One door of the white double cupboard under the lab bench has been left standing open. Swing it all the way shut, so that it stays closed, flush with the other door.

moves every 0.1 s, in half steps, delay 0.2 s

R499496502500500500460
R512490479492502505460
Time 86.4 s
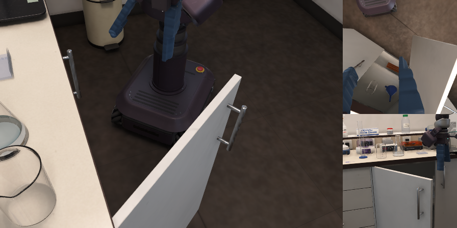C549 R504617396500600501593500462116e507498439

R535480443478504513460
R549474420470504517460
R553472415468506516460
R555470412466510515460
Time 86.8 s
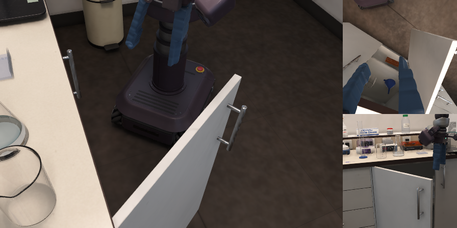C549 R509615388493599491592502460075e513497440

R557470412466512515460
R558474415467514513469
R560478416466516511500
R556488425467516509500
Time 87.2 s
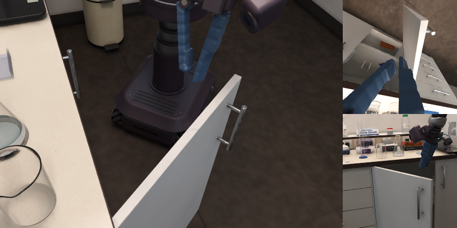C549 R521609368480593470588504452006e531500440

R554496431467520507500
R550508436468522505500
R541520447469524503500
R531536458470524501500e531592480
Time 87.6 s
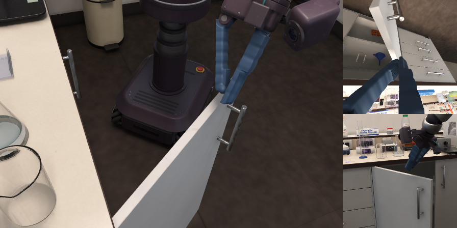C549 R533608352467583454580498440000e544513439

R519552467471526502500e540594479
R507562477475526503500e542596480
R499564487478522507500e535602486
R496546494485514505500
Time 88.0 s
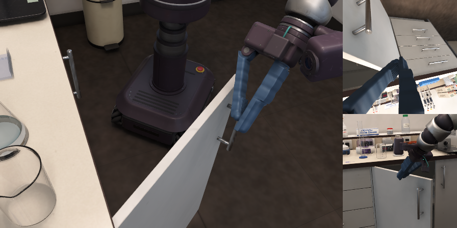C549 R539619343456572447567487427000e551533434

R494520500492506503500
hold
hold
hold
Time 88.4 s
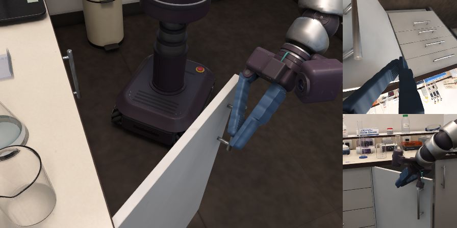C549 R539627341449566445560482422000e555548431

hold
R499496504
R496494505
R496494505
hold
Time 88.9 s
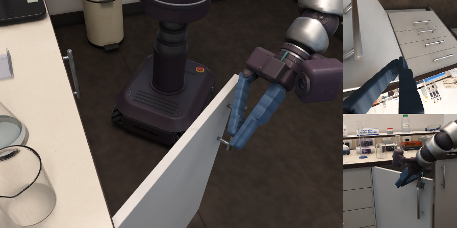C549 R539627341449566445561482422000e556548432

hold
R479498516
R460498527
R454496532500502500500
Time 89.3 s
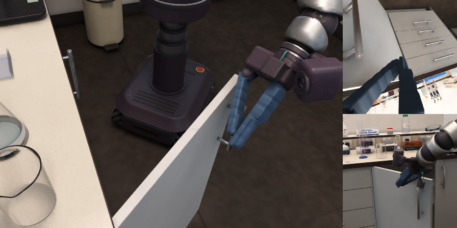C549 R538627342449566445561482422000e555547432

R458500531
R454502532
R446502535
R429502541502502501500
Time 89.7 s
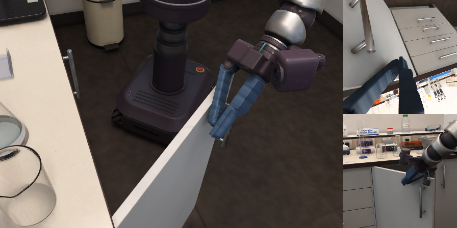C549 R528628348448566445560482422000e552540435

R417504543
R407504542
R402502533502502501500
R399506524
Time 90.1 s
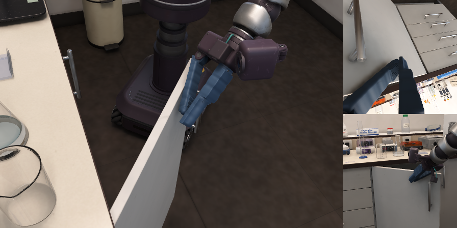C549 R512629357448566445560482422000e548535440

R397506517504504501500
R396504510
R401506503
R407506497502502501500
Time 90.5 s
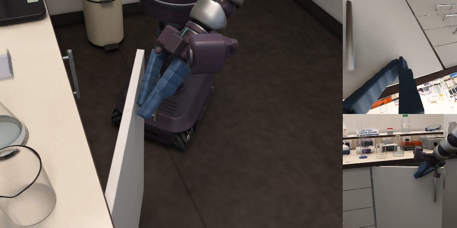C549 R489631361446566447559484421000e537533441

R414504491
R428502488
R440498488
R456496487
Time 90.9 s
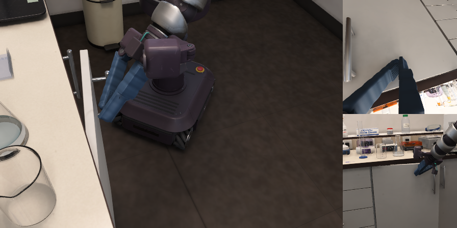C549 R469633360446567449558486420000e521534438

R464498488500500500500
R471500491
R477500493
R486498497499500502500
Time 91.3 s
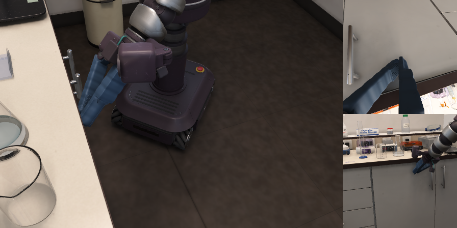C549 R460634357446567449558486419000e511536435

R486498497499502502500
hold
hold
R525486518500500500540
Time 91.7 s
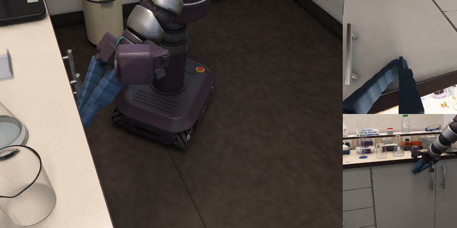C549 R460634356445567450557486419000e510536435

R565476537500500500540
R592470552500500500540
R594466551500500500540
R579476545500502500540
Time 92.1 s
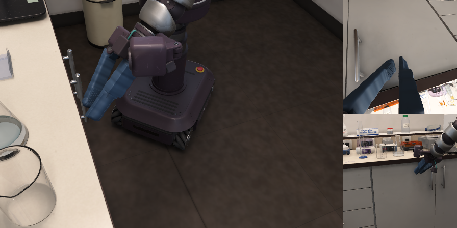C549 R468631361445566449558486419022e517534438

R558480528500502500540
R530492518503502499540
R510494508503500499531
hold
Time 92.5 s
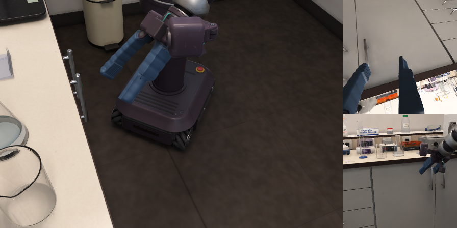C549 R483626369445566448558485420096e536529446

hold
hold
R501496503
hold
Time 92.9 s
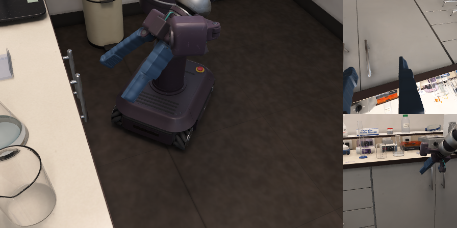C549 R483626370445567449558486420116e537528446

R504496501
hold
hold
hold
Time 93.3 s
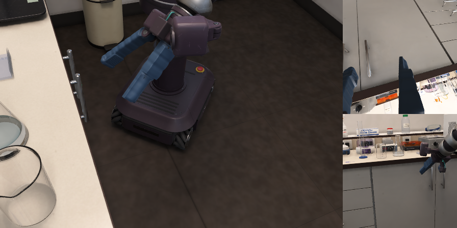C549 R484626370445567449557486419116e538527446

hold
hold
hold
hold
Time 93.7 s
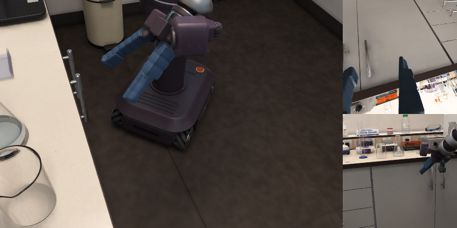C549 R484626370445567449557486419116e538527446

hold
hold
hold
hold
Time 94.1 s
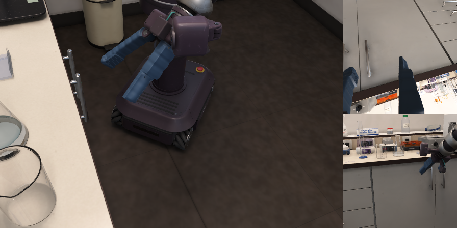C549 R484626370445567449558486419116e538527446

done
